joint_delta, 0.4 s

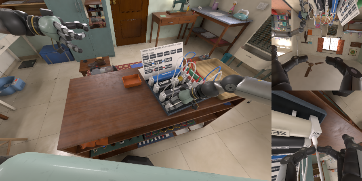R joints 90 65 -107 115 -39 6 -8, 519 -182 932, 23 56 -80, -84 52 13, 1, tips 0 -12 129, 23 77 146, 0 7 131, -23 77 145. L joints 98 81 -80 105 -26 54 -3, 535 239 1317, 22 -96 -17, 97 23 -1, 43, tips 0 31 129, 23 -102 129, 0 -29 131, -23 -103 129. Torso joints 753. Base. Head 6 50. Camera 131 8 1475, 63 6 -77, 10 -100 0

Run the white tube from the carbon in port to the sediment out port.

R500500500501501500500520t500490500i500524486m500513499r500519489 L499500500500500500500501t500500500i500500500m500500500r500499500 B500500500
